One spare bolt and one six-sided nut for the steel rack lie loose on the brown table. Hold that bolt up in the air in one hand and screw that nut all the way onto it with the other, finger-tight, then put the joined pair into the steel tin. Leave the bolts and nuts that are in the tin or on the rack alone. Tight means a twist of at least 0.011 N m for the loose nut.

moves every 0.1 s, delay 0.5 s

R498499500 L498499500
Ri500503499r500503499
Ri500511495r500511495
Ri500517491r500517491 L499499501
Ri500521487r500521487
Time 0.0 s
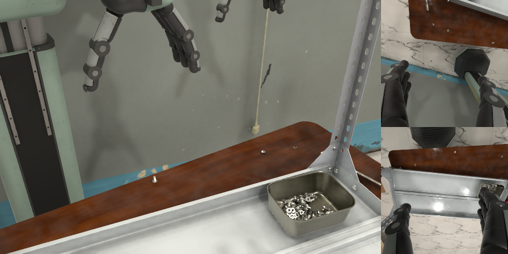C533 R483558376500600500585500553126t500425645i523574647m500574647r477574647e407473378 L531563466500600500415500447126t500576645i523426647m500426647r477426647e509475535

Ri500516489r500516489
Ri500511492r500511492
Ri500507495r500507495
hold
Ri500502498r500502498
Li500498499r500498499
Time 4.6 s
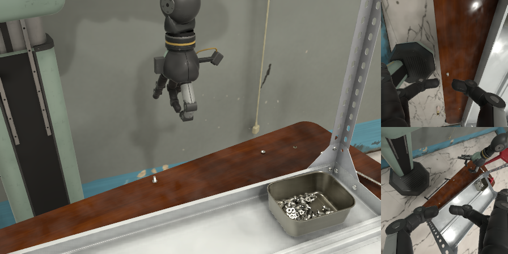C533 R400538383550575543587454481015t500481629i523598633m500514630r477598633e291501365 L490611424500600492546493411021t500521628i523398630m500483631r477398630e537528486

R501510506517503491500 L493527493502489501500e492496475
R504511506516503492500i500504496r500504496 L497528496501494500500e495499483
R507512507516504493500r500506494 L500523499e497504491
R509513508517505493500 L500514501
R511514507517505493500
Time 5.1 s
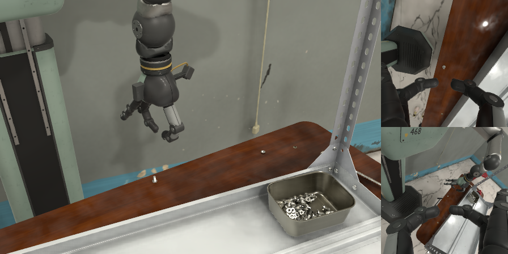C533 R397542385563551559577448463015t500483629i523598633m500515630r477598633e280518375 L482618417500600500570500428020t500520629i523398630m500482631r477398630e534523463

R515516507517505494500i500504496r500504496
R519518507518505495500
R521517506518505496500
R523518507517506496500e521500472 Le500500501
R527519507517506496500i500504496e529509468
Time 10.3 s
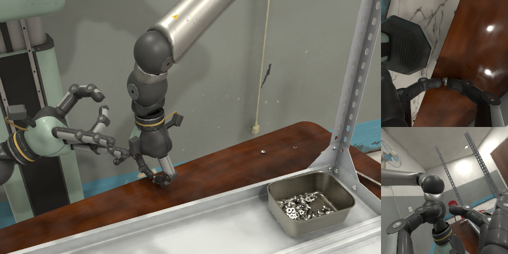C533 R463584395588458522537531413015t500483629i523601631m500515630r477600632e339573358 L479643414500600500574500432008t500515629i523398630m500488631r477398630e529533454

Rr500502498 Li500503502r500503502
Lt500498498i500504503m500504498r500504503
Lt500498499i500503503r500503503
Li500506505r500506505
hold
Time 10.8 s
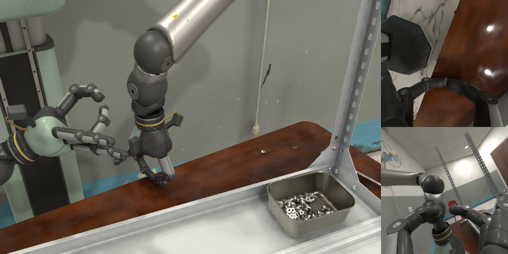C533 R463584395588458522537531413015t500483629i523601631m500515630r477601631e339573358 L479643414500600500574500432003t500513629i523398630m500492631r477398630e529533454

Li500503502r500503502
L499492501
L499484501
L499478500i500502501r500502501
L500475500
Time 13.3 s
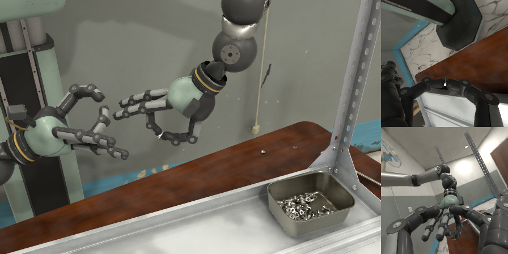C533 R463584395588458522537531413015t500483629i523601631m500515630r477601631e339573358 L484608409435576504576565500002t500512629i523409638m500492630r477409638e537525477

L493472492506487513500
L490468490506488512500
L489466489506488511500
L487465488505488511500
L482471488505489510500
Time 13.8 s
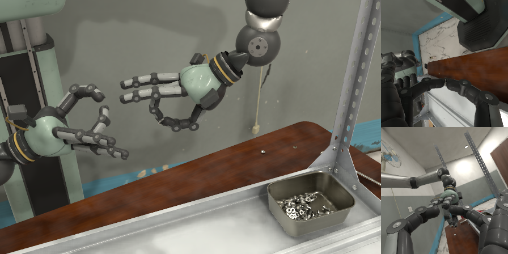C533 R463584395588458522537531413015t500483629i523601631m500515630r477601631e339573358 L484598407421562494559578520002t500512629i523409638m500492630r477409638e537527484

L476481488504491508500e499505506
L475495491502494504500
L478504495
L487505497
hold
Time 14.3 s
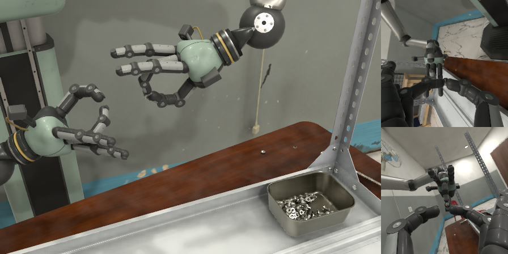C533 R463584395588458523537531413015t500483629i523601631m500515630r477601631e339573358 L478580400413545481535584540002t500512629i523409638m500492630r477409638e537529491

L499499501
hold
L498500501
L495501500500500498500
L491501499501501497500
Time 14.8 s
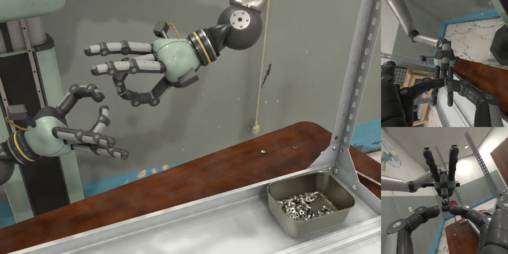C533 R463584395588458522537531413015t500483629i523601631m500515630r477601631e339573358 L469580397412543478530585543002t500512629i523409638m500492630r477409638e537531491

L488501499501501496500
L487502499501501496500
L490503499
L492503499
L494502500
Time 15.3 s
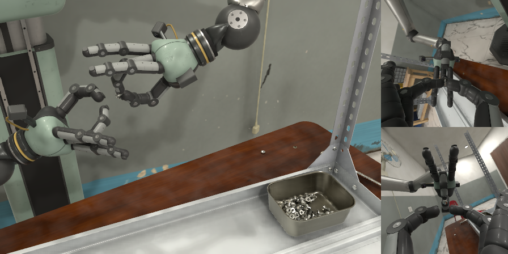C533 R463584395588458522537531413015t500483629i523601631m500515630r477601631e339573358 L467580396413545479533584544002t500512629i523409638m500492630r477409638e537531490

L495501500
hold
hold
hold
Rt500504500i500502498m500497500r500502498
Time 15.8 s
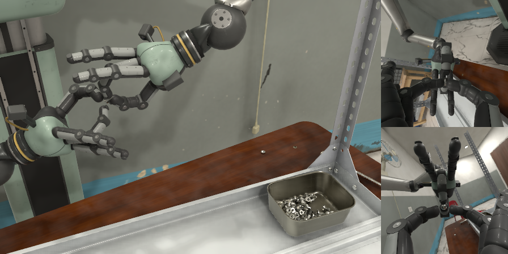C533 R463584395588458522537531413015t500483629i523601631m500515630r477601631e339573358 L463582396415548480535582544002t500512629i523409638m500492630r477409638e537532487

Rt500505500m500495500
Rt500505500
Rt500504500m500495500
Rt500504499m500495500
Rt500500499i500502498m500499500
Rt500501498i500500499m500498498r500500499
Ri500498501r500499501
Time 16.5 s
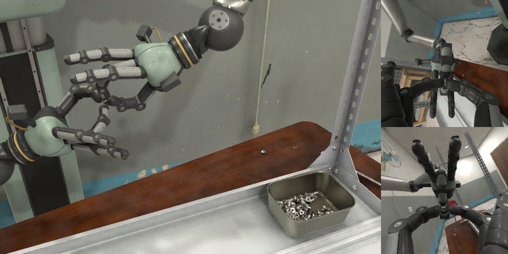C533 R463584395588458522537531413007t500486629i523600631m500512630r477600631e339573358 L463582396415548479535582544002t500512629i523409638m500492630r477409638e537532487

Rt500502499i500498502m500497499r500498502
Rr500499501
Ri500501499r500499501
hold
Rr500499501
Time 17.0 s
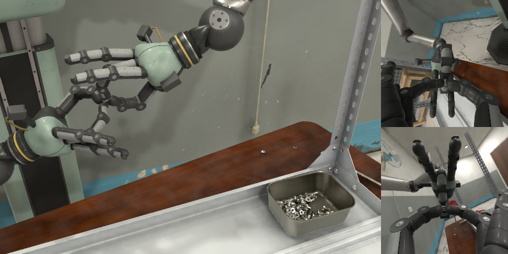C533 R463584395588458522537531413005t500487629i523598633m500510630r477599633e339573358 L463582396415548479535582544002t500512629i523409638m500492630r477409638e537532487

Lt500499500m500502499
Lt500500499m500501500
Lt500501500m500499500
Lt500501500
Lt500501500m500498500
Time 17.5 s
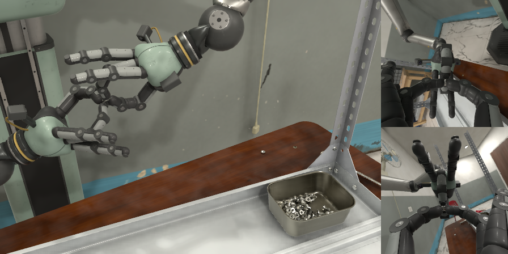C533 R463584395588458522537531413004t500487629i523593637m500509631r477596635e339573358 L463582396415548479535582544002t500512629i523409638m500492630r477409638e537532487

Lt500502500
Lt500506500i500499500m500494500r500499500
Lt500506500i500494496m500493500r500494496
Li500492494r500492494
Lt500501500i500493494r500493494
Ri500503498m500497498 Li500494495r500494495
hold
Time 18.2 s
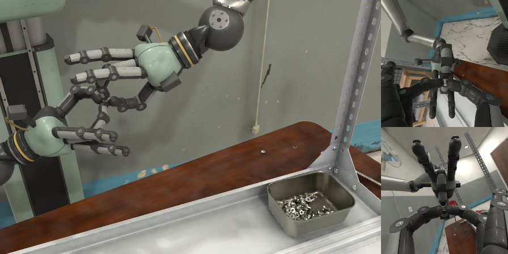C533 R463584395588458522537531413004t500487629i523593637m500509631r477596635e339573358 L463582396415548479535582544006t500514629i523408638m500490631r477408638e537532487

L502498501
L506495502
L510493503
L513491504
L517493506501499498500
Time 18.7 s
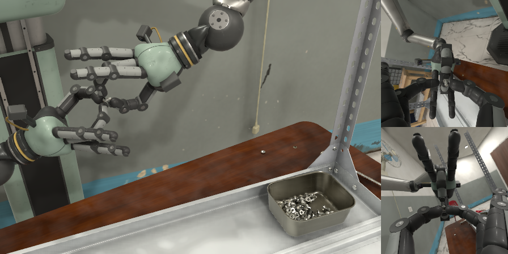C533 R463584395588458522537531413004t500487629i523594637m500509631r477596635e339573358 L463582396415548479535582544017t500519629i523399630m500484631r477399630e537532487

L521497509502498496500
L525505513504497493500
L532515519506495489500
L534521522507494486500
L535523522507494485500
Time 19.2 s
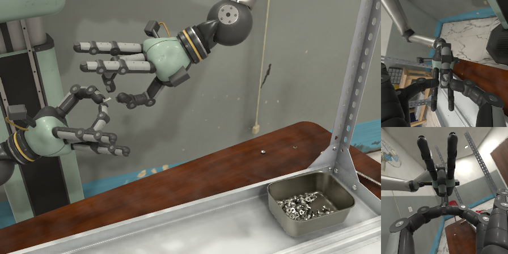C533 R463584395588458522537531413004t500487629i523596635m500509630r477596635e339573358 L469579397415549479536582545017t500518629i523398630m500484631r477398630e537529490

L536523522507494485500e499491513
L535523522508493485500
L535523522508493485500
L536523523508494484500
L535523522508494484500
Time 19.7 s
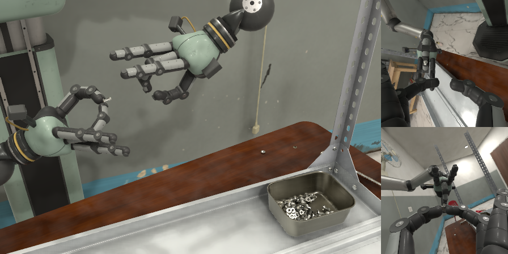C533 R463584395588458522537531413004t500487629i523596635m500509630r477596635e339573358 L487588408429567478546568557017t500518629i523398630m500484631r477398630e537525499

L534523522507493485500
L535523522507493485500
L535523522508493485500
L535524522508493485500
L534523521507494485500
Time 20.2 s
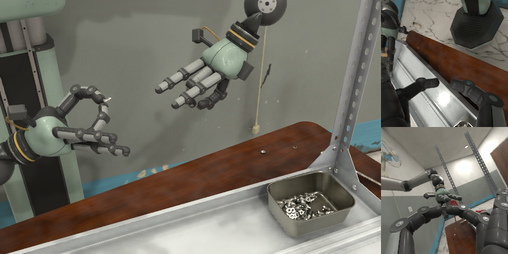C533 R463584395588458522537531413004t500487629i523596635m500509630r477596635e339573358 L506600419451585481554547570017t500518629i523398630m500484631r477398630e536523506

L534523521507494484500e501499498
L533523521508493485500e501500495
L528528517506494487500
L518537512504497491500
L509538506502499495500
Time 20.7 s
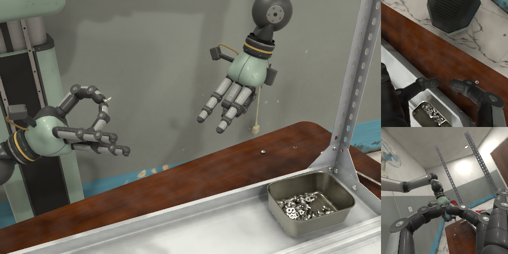C533 R463584395588458522537531413004t500487629i523596635m500509630r477596635e339573358 L526614431478597490553521582017t500518629i523398630m500484631r477398630e535524509

L503529502
L499518501
hold
hold
hold
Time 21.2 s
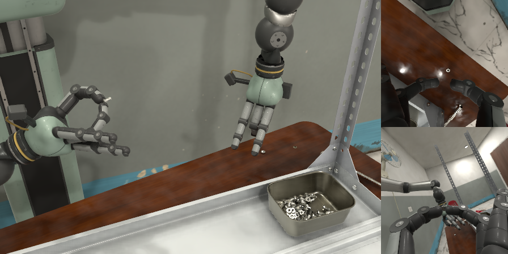C533 R463584395588458522537531413004t500487629i523596635m500509630r477596635e339573358 L542632441499600500547500588017t500518629i523398630m500484631r477398630e535528506

L499499500
hold
hold
L499501500500499500500
L500504499
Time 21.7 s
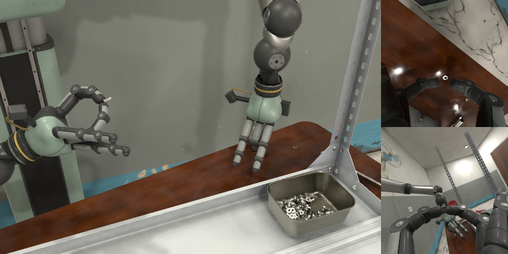C533 R463583395588458522537531413004t500487629i523596635m500509630r477596635e339573358 L542638441500600500547500588017t500518629i523398630m500484631r477398630e535529505

L501506499
L501507500
L500507500500499500500
L501506499
L501505500
L500503500
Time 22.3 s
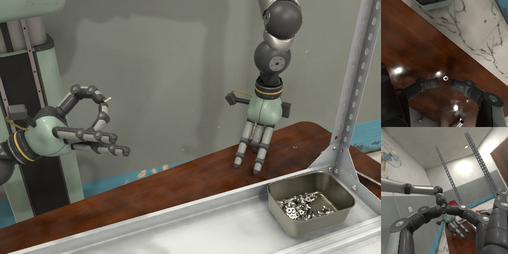C533 R463584395588458522537531413004t500487629i523596635m500509630r477596635e339573358 L543641440500600500546500589017t500518629i523398630m500484631r477398630e536530504

L499501500
hold
hold
hold
hold
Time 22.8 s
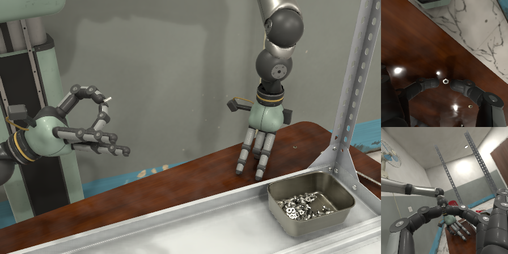C533 R463584395588458522537531413004t500487629i523596635m500509630r477596635e339573358 L544644440500600500545500589017t500518629i523398630m500484631r477398630e536532502

Lt500496500m500503500
Lt500495500m500505500
Lt500495500
Lt500496500m500505500
Lt500497500m500505500
Lt500497500m500505500
Lt500500499m500502499
Li500503502m500502498r500503502
Li500504503r500504503
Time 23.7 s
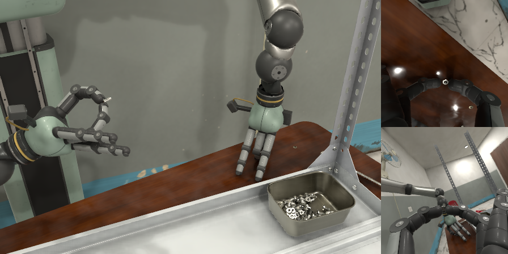C533 R463584395588458522537531413004t500487629i523596635m500509630r477596635e339573358 L543644440500600500545500589008t500514629i523398630m500488630r477398630e536532502

Lt500498499i500505504m500503498r500505504
Lt500497499i500506505m500503499r500506505
Li500506505r500506505
Li500506505r500506505
L499499501i500504503r500504503
L499497501i500503502r500503502
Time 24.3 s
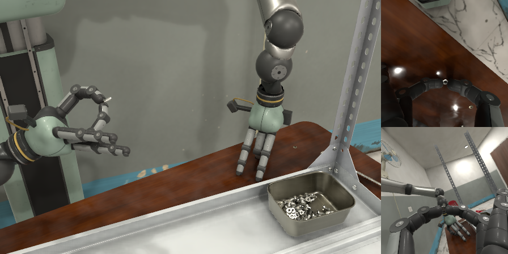C533 R463584395588458522537531413004t500487629i523596635m500509630r477596635e339573358 L543644440500600500545500589005t500514628i523401632m500491630r477401632e536532502

L499494501i500501501r500501501
L499492501i500502501r500502502
L499485501
L499476500i500501500r500499499
L494470497500499502500i500502502
L486466492499499506500
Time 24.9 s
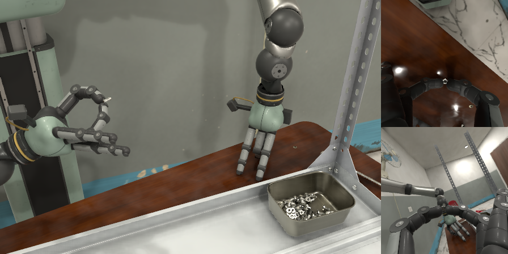C533 R463584395588458522537531413004t500487629i523596635m500509630r477596635e339573358 L543643440500600500545500589004t500513628i523405636m500491630r477405636e536531503

L478466488499499510500r500501501
L470468482498498515500i500498498r500503502
L465469478498498518500i500496497r500502501
L463470478498498518500e502494488
L463470478497498518500r500502501
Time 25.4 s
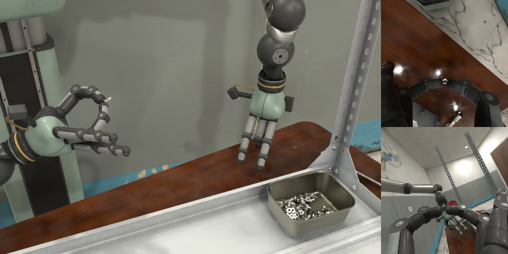C533 R463583395588458522537531413004t500487629i523596635m500509630r477596635e339573358 L541630439496600499545503589004t500513628i523407637m500491630r477404635e535527506

L462469478497498519500
L464470479498497518500
L463470478497497518500
L463470478497498519500
L463470479497498519500
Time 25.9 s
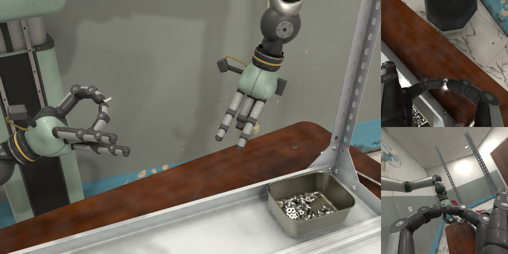C533 R463584395588458522537531413004t500487629i523596635m500509630r477596635e339573358 L522613427466594493538520590004t500513628i523405636m500491630r477407637e536524502

L463471479497498518500
L463471479497498518500
L463471479497498518500e500505492
L463470478497497518500e500507493
L461475479497498517500e499509493
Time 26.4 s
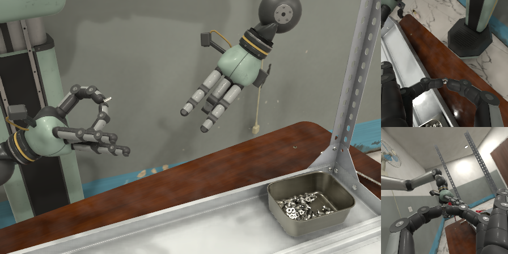C533 R463584395588458522537531413004t500487629i523596635m500509630r477596635e339573358 L502596414437576486524536590004t500513628i523404635m500491630r477409638e537525497

L458483481498498515500
L461492485498498510500
L470502491
L481506496
L492503499500500501500
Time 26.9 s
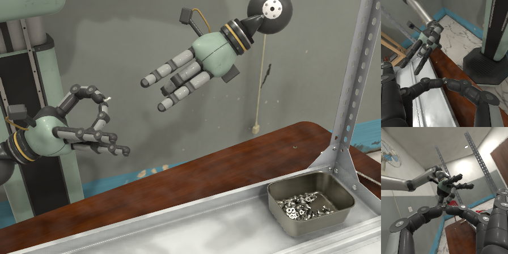C533 R463583395588458522537531413004t500487629i523596635m500509630r477596635e339573358 L484581403418553480508545589004t500513628i523404635m500491630r477409638e537529494

hold
hold
L498501500499499500500
L497502500498498501500
L497502501498498501500
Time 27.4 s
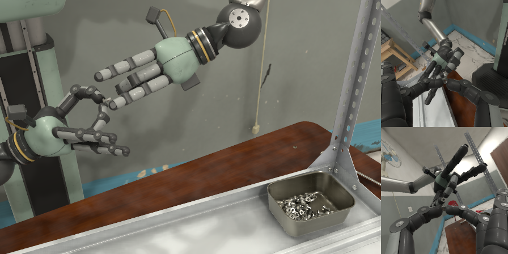C533 R463584395588458522537531413004t500487629i523596635m500509630r477596635e339573358 L468580397412543478501548588004t500513628i523404635m500491630r477409638e536534490

L497502502499498502500
L497501501499498502500
L497501500499498501500
hold
hold
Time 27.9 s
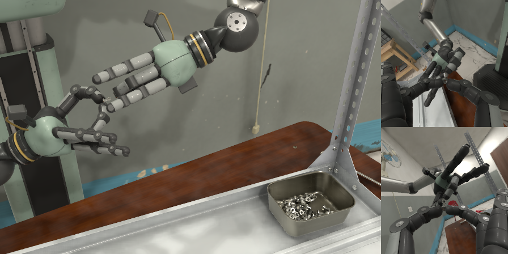C533 R463584395588458522537531413004t500487629i523596635m500509630r477596635e339573358 L468581396412541476499549587004t500513628i523404635m500491630r477409638e536535492

L499499501
hold
hold
L498500500
L497500500
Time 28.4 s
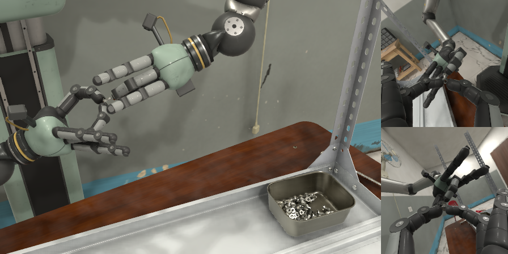C533 R463584395588458522537531413004t500487629i523596635m500509630r477596635e339573358 L467581397412539473496550586004t500513628i523404635m500491630r477409638e536536494

L497500500
L497500500
hold
L497499501
hold
L498499501497502499500
L498500500479509494500
L498500500461517489500
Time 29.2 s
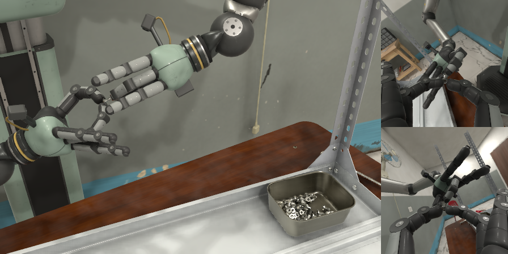C533 R463584395588458522537531413004t500487629i523596635m500509630r477596635e339573358 L466582396412539473496550586004t500513628i523404635m500491630r477409638e536536493

L498499501454521486500
L498499501452521486500
L498499500451521486500e501493498
L498499500451521486500
L498499500451522486500
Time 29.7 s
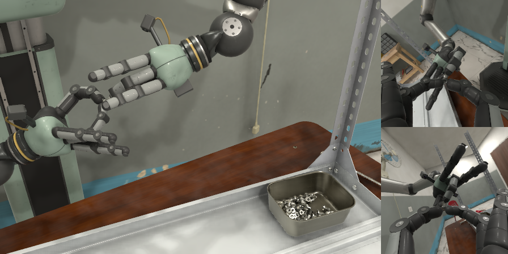C533 R463584395588458522537531413004t500487629i523596635m500509630r477596635e339573358 L466582396412539473507568573004t500513628i523404635m500491630r477409638e536536493

L498500501451522486500
L498500500452521486500
L498499501452521486500e501493498
L498499501452521486500
L498499500451521486500
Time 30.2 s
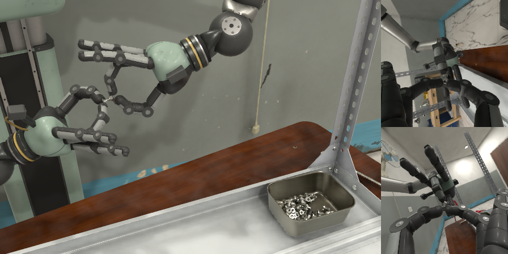C533 R463584395588458522537531413004t500487629i523596635m500509630r477596635e339573358 L466581396412539473545585473004t500513629i523404635m500491630r477409638e536532493

L498499500451521486500
L498500501451521486500
L498499501451522486500e501492496
L498499500451522485500
L498499500452521486500
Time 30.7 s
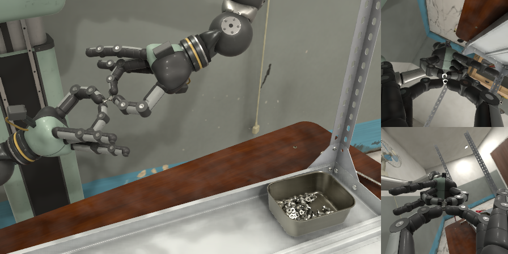C533 R463584395588458522537531413004t500487629i523596635m500509630r477596635e339573358 L465581396412539473534512407004t500513629i523404635m500491630r477409638e537530493

L498500500450521486500
L499500500452521486500
L499499501455520487500
L498499500472512492500
L498499500491504497500
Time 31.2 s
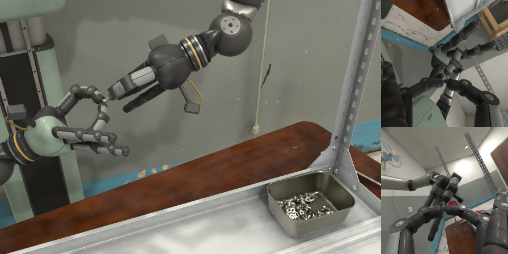C533 R463583395588458522537531413004t500487629i523596635m500509630r477596635e339573358 L465581396412539473492433426004t500513629i523404635m500491630r477409638e537527492

hold
hold
Lt500499500
Lm500501500
Lt500501500m500499500
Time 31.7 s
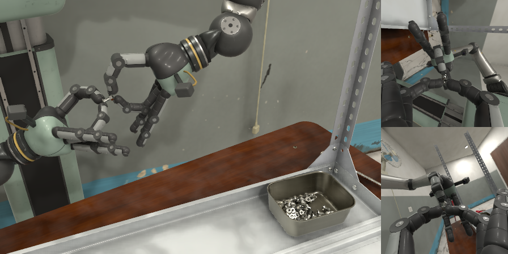C533 R463583395588458522537531413004t500487629i523596635m500509630r477596635e339573358 L465582396412539473461408494004t500512628i523404635m500490630r477409638e537525492

hold
Lt500502500m500499500
Lt500502500m500499500
Lt500504500m500497500
Lt500503500m500496500
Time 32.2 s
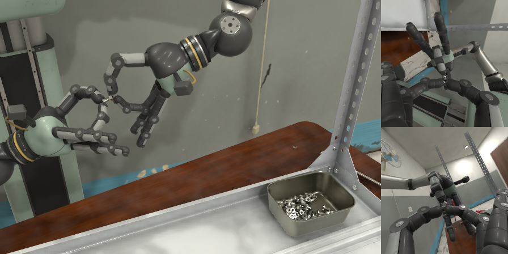C533 R463584395588458522537531413004t500487629i523596635m500509630r477596635e339573358 L465582396412539473461408494005t500513629i523404635m500490630r477409638e537525492

Lm500496500
Li500499499r500499499
L499500501503498501500i500496497m500499500r500494496
L499499501521491506500i500495496r500491494
L500499501539483511500i500496497r500492494e500502499
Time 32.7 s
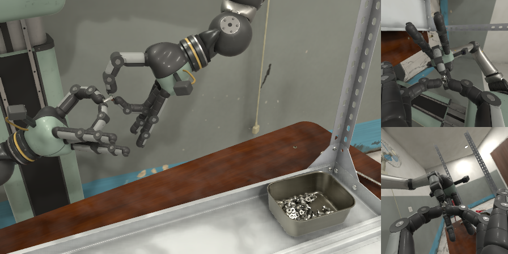C533 R463584395588458522537531413004t500487629i523596635m500509630r477596635e339573358 L465582396412539473461408494012t500516629i523404635m500486630r477409638e537525492

L499499500546479513500i500496496r500495496
L499499500548479514500i500497497r500497497
L499499501549479514500r500498498
L498500501549478514500i500498498
L498500501549478514500e500503499
